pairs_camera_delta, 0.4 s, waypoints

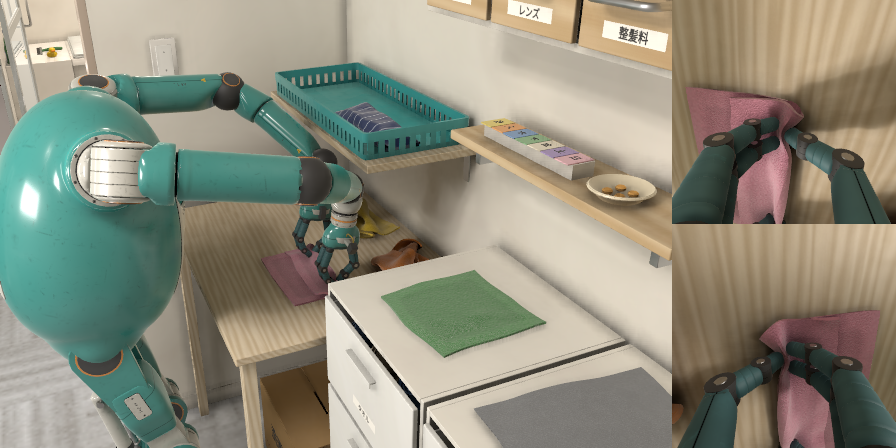R -1 132 1676, -12 91 39, -92 5 -40, 2, tips 0 -8 142, 12 10 144, -12 11 145. L -62 67 1815, -13 92 36, 91 -4 41, 4, tips 0 9 143, 12 -13 145, -12 -12 145. Base. Camera 868, -3 -90 -43

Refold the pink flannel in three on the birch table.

R: position x=-5 y=-11 z=-9 rotation rx=+2.5 ry=+2.1 rz=-3.4 grip=-2 thumb thumb_x=+0 thumb_y=+9 thumb_z=-4 index index_x=+0 index_y=-6 index_z=-2 middle middle_x=+0 middle_y=-9 middle_z=-3 | L: position x=-8 y=-11 z=-7 rotation rx=+1.6 ry=+2.1 rz=-4.4 grip=-4 thumb thumb_x=+0 thumb_y=-9 thumb_z=-4 index index_x=+0 index_y=+9 index_z=-3 middle middle_x=+0 middle_y=+9 middle_z=-3 | base forward=+0 left=+0 turn_left=+0.0
